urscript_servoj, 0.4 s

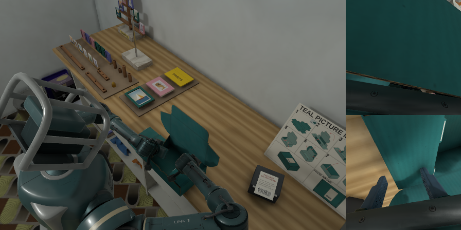R joints 100 39 -118 117 58 -54 89, 474 -108 941, 45 18 -88, -8 98 16, 62. L joints 56 27 -85 111 22 -98 98, 462 98 876, 57 20 -79, -32 95 0, 3. Torso joints 429. Base. Camera 10 -520 1941, 44 53 -73, 77 -64 0
servoj([1.7525, 0.6776, -2.0634, 2.0466, 1.0133, -0.9345, 1.5592]) # right
rq_move(110) # right
servoj([0.9830, 0.4749, -1.4833, 1.9458, 0.3755, -1.7033, 1.7184]) # left
rq_move(249) # left
set_torso([0.429])
set_base([0.000, 0.000, 0.0000])

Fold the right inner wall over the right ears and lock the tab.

servoj([1.6544, 0.5292, -2.1468, 2.0124, 0.7544, -1.0786, 1.7835]) # right
rq_move(173) # right
servoj([0.9732, 0.4823, -1.4929, 1.9426, 0.3565, -1.6746, 1.7257]) # left
rq_move(247) # left
set_base([0.000, 0.000, 0.0001])
